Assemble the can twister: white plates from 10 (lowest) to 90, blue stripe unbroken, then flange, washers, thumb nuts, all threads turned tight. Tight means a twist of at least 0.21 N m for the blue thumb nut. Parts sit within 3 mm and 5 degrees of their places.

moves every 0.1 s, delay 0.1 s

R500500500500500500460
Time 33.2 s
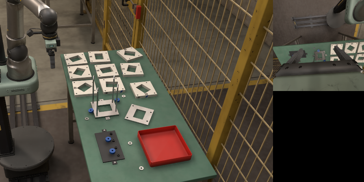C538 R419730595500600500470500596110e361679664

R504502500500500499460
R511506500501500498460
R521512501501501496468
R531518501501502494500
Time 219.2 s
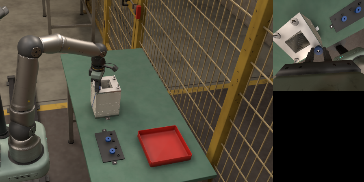C538 R476770596500600500463500407029e411680540

R500501499500554500500
R500501499500555500500
R500501499500555501500
R500501499500554501500e497501505
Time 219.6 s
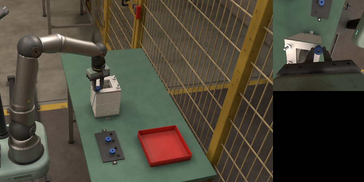C538 R476770596500600500406500465029e411680541

R500501499500554500500
R499501499500555500500
R499501499500555501500
R499501499500554501500
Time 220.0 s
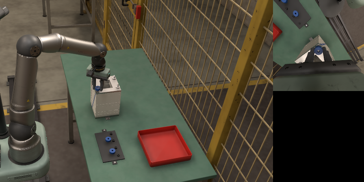C538 R476770596500600500412500547029e410680542

R499501499500554501500
R499501499500555501500e496501506
R499501499500555501500
R498501499500554501500
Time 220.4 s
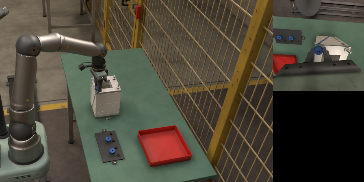C538 R476770596501600500476500597029e408681544

R498501499500554501500
R498501500500555501500
R498501500500555501500
R498501500501554500500e494501507
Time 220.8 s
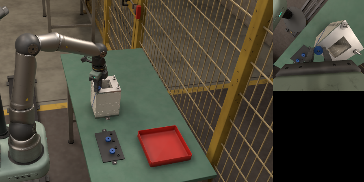C538 R476770596500600500556500583029e407681546

R499501500501554500500
R499501500500554500500
R499501500500555500500
R499501501500555500500
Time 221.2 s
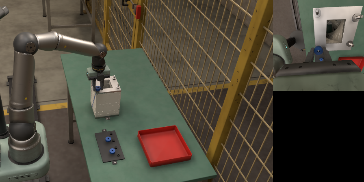C538 R476770596500600500599500514029e405681549

R499501501500554500500e491504512
R499501501500554500500
R500501501500550500500
R500501501500531500500
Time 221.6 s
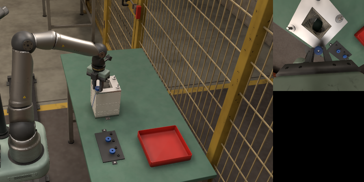C538 R476770596500600500578500438029e401683554

R500501500500511500500
hold
hold
R500501500500496500510
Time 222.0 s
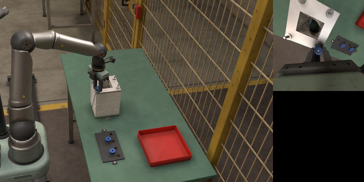C538 R476770596500600500572500430029e400684555

R500501500500490500500
R500501500500474500500
R500500500500457500500
R500499500501449500500
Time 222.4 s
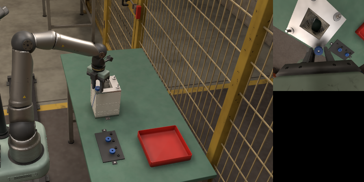C538 R476770596500600500593500463039e403682552

R500499501501448500500
R500500500500448500500
R500500500500448500500
R500500500500449500500e503499496
